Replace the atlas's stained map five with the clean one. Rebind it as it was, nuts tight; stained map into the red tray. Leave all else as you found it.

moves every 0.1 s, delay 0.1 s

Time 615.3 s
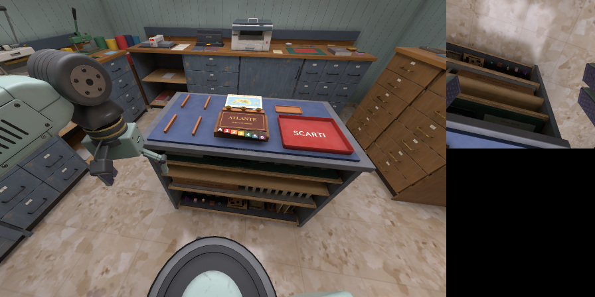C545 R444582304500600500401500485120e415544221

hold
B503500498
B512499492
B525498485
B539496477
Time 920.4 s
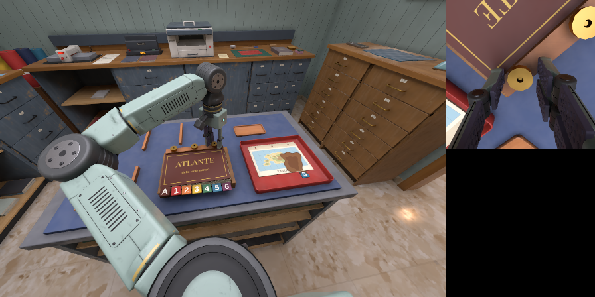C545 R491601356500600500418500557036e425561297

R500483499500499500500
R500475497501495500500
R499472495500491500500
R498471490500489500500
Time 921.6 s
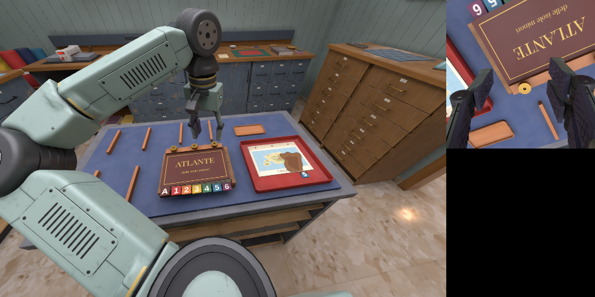C545 R487572335500600501404500526060e422544282

R499498496
hold
hold
hold
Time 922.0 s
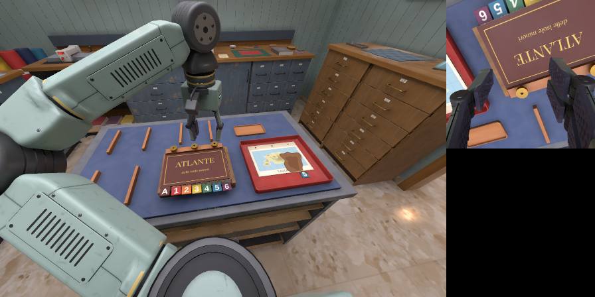C545 R487571332500600500402500520060e421542280

hold
hold
hold
hold
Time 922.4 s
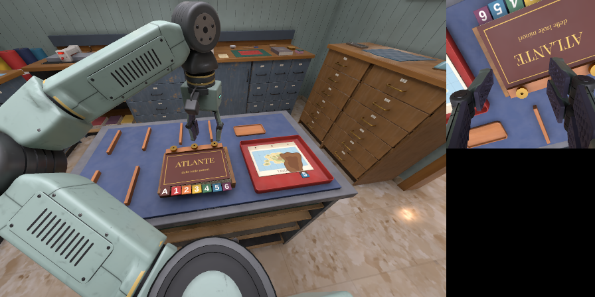C545 R487571332500600500402500520060e421543280

hold
hold
hold
hold
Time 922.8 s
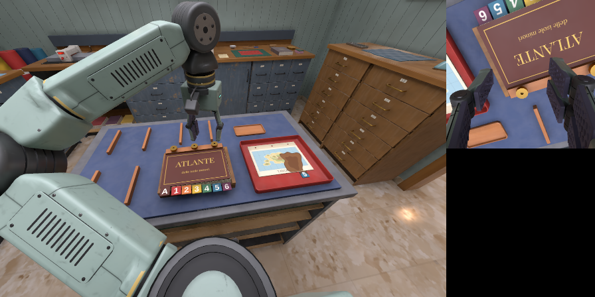C545 R487571332500600500402500520060e421543280

done
